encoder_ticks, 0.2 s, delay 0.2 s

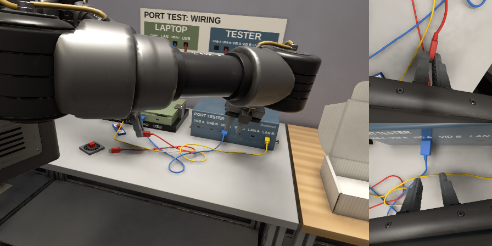R joints 83 32 -85 64 -66 7 88, 684 -239 98, 21 39 -90, 58 -79 -20, 30. L joints 96 2 -107 104 -67 -11 129, 480 -15 83, 20 -13 -97, -87 -48 -11, 8. Torso joints 765. Base. Camera -66 -561 476, 75 52 -42, 59 -81 6
2993,2417,1087,2778,1296,2130,3044,30,3143,2070,830,3229,1286,1928,3512,8,765,0,0,2048

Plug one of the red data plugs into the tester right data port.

3027,2319,1030,2698,1228,2331,2985,30,3154,2101,803,3281,1330,1812,3361,0,764,0,0,2048
